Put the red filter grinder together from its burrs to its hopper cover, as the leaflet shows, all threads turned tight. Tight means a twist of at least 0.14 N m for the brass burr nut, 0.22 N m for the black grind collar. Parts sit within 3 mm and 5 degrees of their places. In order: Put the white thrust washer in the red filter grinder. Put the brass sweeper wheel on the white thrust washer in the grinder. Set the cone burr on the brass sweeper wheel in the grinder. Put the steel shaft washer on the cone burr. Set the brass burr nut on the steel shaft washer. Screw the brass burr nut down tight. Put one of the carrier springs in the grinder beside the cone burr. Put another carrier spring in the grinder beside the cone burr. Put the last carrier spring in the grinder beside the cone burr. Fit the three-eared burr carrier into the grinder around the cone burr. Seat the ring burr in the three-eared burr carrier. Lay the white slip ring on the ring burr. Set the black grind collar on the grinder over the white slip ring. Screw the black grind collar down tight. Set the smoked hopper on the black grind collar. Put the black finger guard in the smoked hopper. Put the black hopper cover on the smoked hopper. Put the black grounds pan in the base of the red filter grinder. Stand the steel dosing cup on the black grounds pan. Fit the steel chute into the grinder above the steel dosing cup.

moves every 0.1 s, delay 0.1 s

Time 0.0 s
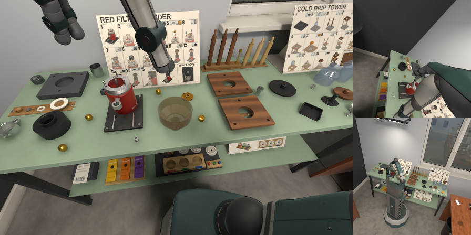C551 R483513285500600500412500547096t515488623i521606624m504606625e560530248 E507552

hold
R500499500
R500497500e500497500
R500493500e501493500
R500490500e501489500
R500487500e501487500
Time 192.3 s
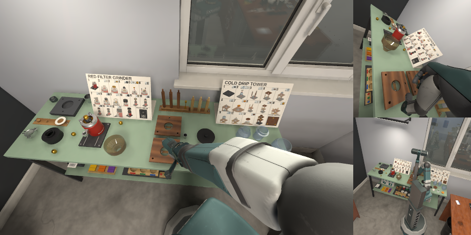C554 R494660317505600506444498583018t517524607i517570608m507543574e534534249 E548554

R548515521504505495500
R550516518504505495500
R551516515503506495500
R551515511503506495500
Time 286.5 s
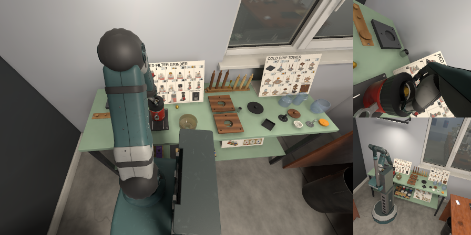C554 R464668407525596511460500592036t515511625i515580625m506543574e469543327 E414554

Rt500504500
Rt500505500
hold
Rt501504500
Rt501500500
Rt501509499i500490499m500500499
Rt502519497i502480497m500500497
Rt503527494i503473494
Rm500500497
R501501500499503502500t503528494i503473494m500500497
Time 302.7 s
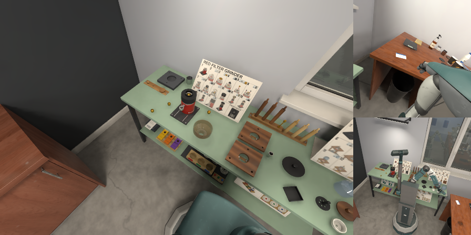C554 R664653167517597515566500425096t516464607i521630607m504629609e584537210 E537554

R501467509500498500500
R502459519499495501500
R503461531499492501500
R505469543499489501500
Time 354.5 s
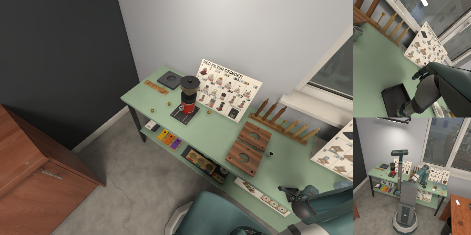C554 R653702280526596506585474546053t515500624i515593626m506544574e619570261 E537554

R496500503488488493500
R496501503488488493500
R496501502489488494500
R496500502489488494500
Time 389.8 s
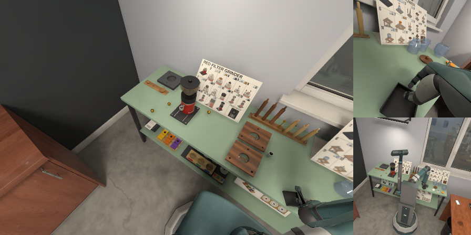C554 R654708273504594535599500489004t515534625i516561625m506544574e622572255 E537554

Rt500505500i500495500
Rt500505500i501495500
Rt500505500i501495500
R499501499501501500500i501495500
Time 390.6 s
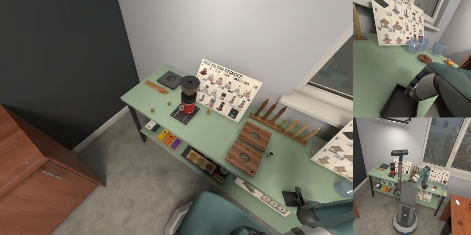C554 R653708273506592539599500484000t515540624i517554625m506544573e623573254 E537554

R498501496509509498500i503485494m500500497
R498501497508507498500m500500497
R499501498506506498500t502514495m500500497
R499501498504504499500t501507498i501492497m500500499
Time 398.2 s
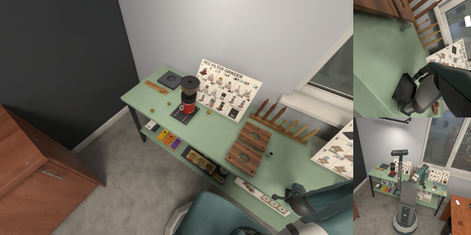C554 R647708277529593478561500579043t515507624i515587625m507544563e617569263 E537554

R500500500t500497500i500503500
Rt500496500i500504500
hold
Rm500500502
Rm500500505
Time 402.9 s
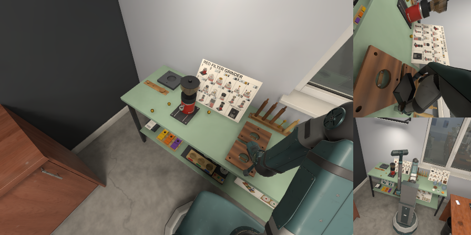C554 R603683326554584509483501599042t515508624i515585625m507545563e577550282 E537554

R456504539501487501500
R455504538500487501500
R454504537500487500500
R453505535501487500500
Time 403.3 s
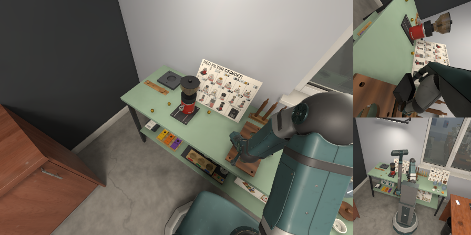C554 R583685345551583521462501592042t515508624i515585625m507545563e567552289 E537554

R452505533501488500500
R452504532500488500500
R451504531500489500500
R450504529501489501500
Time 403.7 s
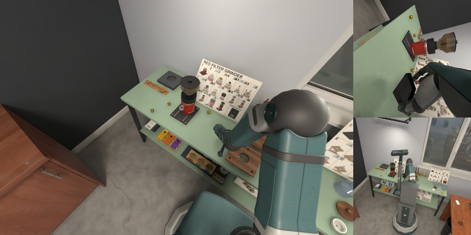C554 R566686357548583529448501585042t515508624i515585625m507545563e557556294 E537554

R448504527501489500500
R448504526501489500500
R448504524500490500500
R447504522500490500500
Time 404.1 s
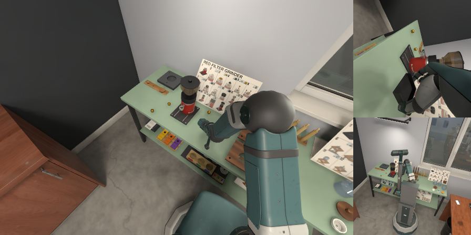C554 R543688371542583537433500574042t515508624i515585625m507545563e547560298 E537554

R447504522501490500500
R447505521501491501500
R447505522500492501500
R448505521500492500500
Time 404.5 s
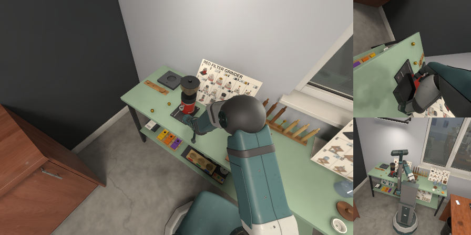C554 R520690381536583543424500564042t515508624i515585625m507545563e536566301 E537554

R451506519501492500500
R460510517501494500500
R474515514
R485517514500499501500
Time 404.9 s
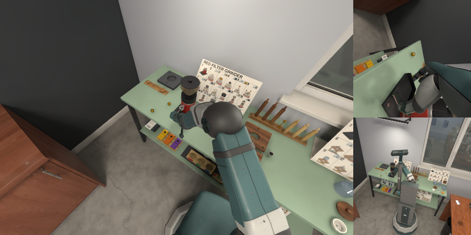C554 R502694390532582546417501556042t515508624i515585625m507545563e528575303 E537554

R491517517
R494513515
R497506507
hold
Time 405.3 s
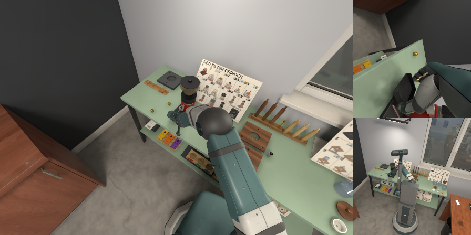C554 R499701396532583546417500556042t515508624i515585625m507545563e525585307 E537554

R500499499
hold
R504501504503500500500
R511502512506500500500
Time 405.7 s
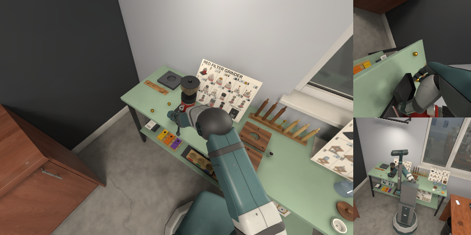C554 R499700396532582547417500556042t515508624i515585625m507545563e525585307 E537554

R515502517508501500500
R516503518508501500500
R512503513507501500500
R506505505
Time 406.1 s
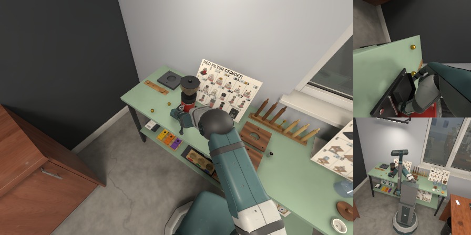C554 R504701403533577555418494557042t515508624i515585625m507545563e528589309 E537554

R502504502
R500504500
R501503499
hold
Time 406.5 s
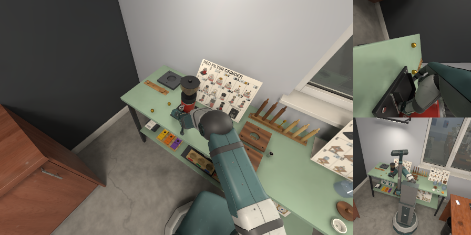C554 R505703404533576557418493557042t515508624i515585625m507545563e528592310 E537554

R502500499
hold
R501501500498500500500
R500502501494500499500
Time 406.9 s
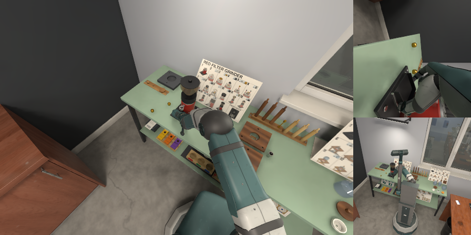C554 R506704404533576556418493557042t515508624i515586625m507545563e528592310 E537554

R500502502492500498500
R500502502491500497500
R500502503493500498500
R501501503496500499500
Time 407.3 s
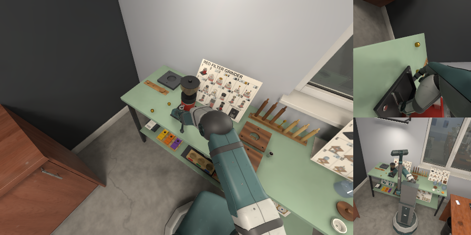C554 R506705405535581547418502558042t515508624i515586625m507545563e528593310 E537554

R502500503
R502500503
Rt501507500i500493500
R501500502t499500500i499500500
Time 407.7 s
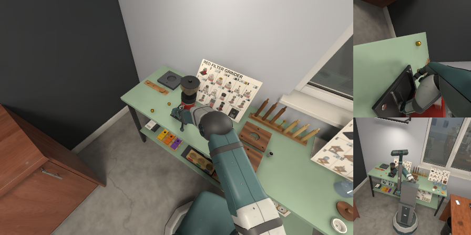C554 R506705406536581545418504558042t516508624i516586625m507545563e529594311 E537554

Rt499498500i500502500
R501500501t498496500i500504500
R501500500500500500500t499495500i500505500m500499503
Rm500499506
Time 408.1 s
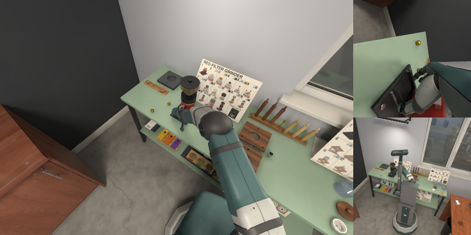C554 R506705406536581545419504558047t515505624i515589625m507545563e529594311 E537554

Ri500502500
Rm500500506
Ri500499500m500500506
hold
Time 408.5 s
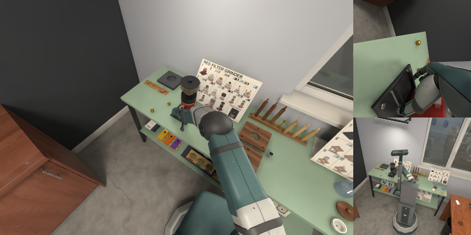C554 R506705406536581545419504558051t515502624i515592625m507544570e529594311 E537554

hold
R495491493500499500500
R490483486500498500500
R485478480500497500500
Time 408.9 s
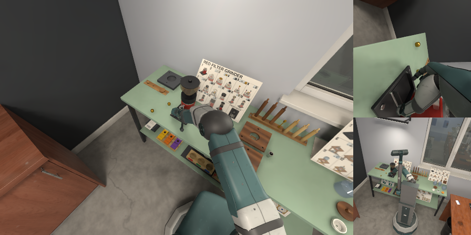C554 R505703404536581546418504557051t515502624i515591625m506544574e528592310 E537554

R485478477500497500500
R492476477500498500500
R501475477500499500500
R509478468
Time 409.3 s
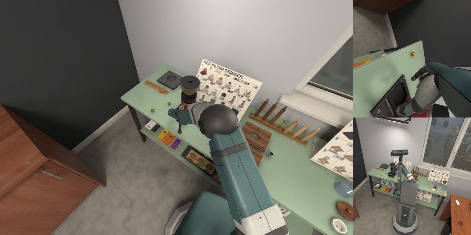C554 R500693395534581548416504554051t515502624i515591625m506544574e526580305 E537554

R514482457
R516486451
R516489450
R517491450
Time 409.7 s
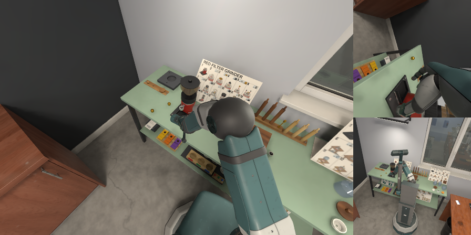C554 R506685376533581548415503553051t515502624i515591625m506544574e528565297 E537554

R517492449
R517494450499500500500
R516497453
R513504463
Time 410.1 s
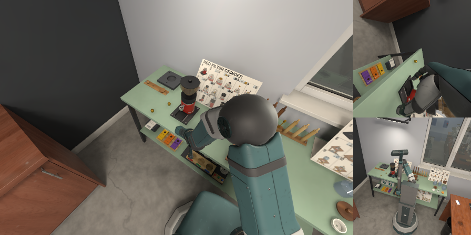C554 R513682354533581548415503553051t515502624i515591625m506544574e531554289 E537554

R509508475
R505507488500500499500
hold
hold
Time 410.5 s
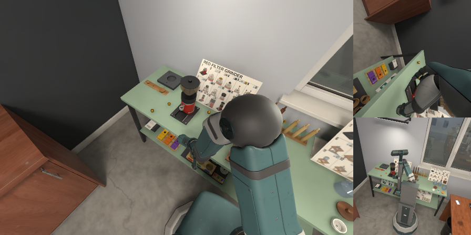C554 R516684344533581548415503553051t515502624i515591625m506544574e531552287 E537554

R500500500500500500500
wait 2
B500500504
B500500511
B500500520
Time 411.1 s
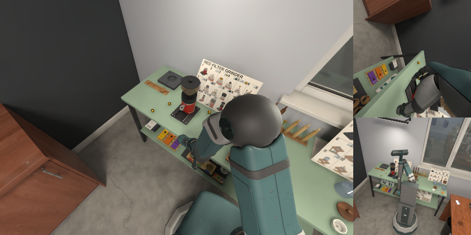C554 R516684345533581548415504553051t515502624i515591625m506544574e531553288 E537554

B500500529
B500500536
B500500543
R499500500 B500500550
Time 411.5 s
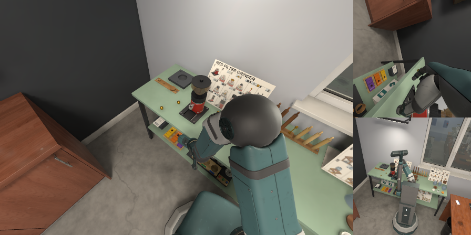C554 R516684345533581548415504553051t515502624i515591625m506544574e532553288 E537554

B500500556
B500500562
R500499499 B500500567
B500500571
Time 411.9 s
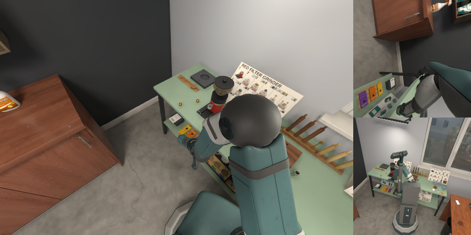C554 R515684345533581548415503553051t515502624i515591625m506544574e533553288 E537554

B500500575
B500500579
B500500581
B500500582
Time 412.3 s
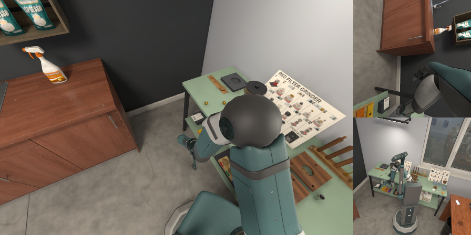C554 R515684344533581548415503553051t515502624i515591625m506544574e533552288 E537554

B500500583
R499500500 B500500583
B500500581
B500500580
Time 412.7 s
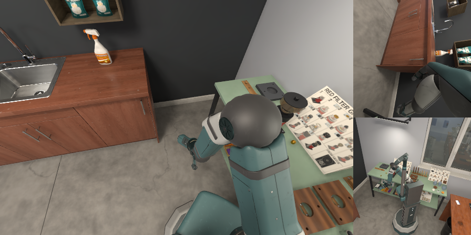C554 R515684345533581548415503552051t515502624i515591625m506544574e533552288 E537554

B500500577
B500500574
B500500570
B500500564
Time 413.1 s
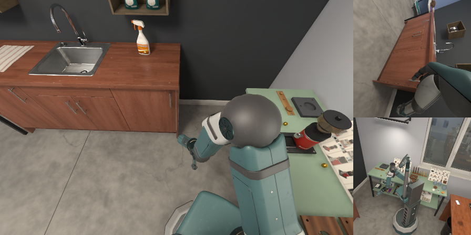C554 R515684345533581548415503552051t515502624i515591625m506544574e533552288 E537554

R501500500 B500500559
B500500553
B500500546
B500500539
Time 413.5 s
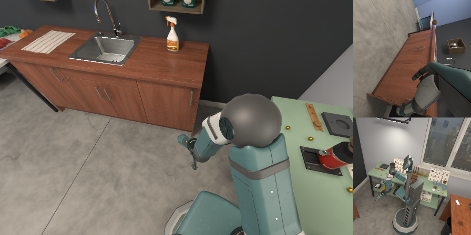C554 R515684345533581548415504553051t515502624i515591625m506544574e532552288 E537554

B500500532
B500500524
R501500500 B500500516
hold
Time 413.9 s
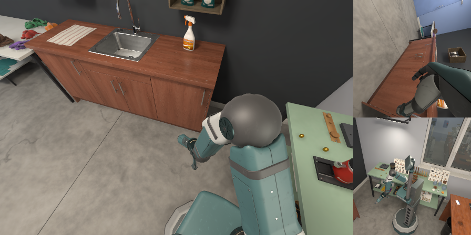C554 R515684345533581548415504553051t515502624i515591625m506544574e532552288 E537554

B502500501
B508500500
B516500500
B524500499
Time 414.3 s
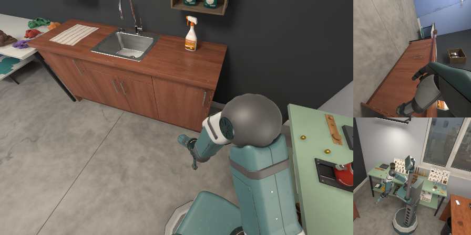C554 R516684345533581548415504553051t515502624i515591625m506544574e531553288 E537554

B531500499
B539500499
B545500499
B550500499
